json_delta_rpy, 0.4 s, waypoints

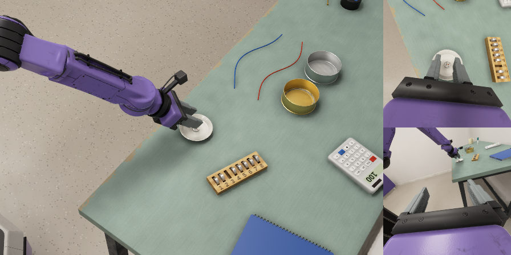R 509 -57 150, -9 99 -11, 99 8 -12, 94. L 562 611 53, 39 59 -71, 84 -54 1, 32. Camera 995 -80 1135, -31 50 -81, 81 58 4

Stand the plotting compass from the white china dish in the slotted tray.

{"right": {"position": {"x": -0.2, "y": -0.2, "z": 0.1}}, "left": {"position": {"x": 11.0, "y": 4.7, "z": -29.9}, "rotation": {"roll": 0.3, "pitch": 0.5, "yaw": 1.0}}}
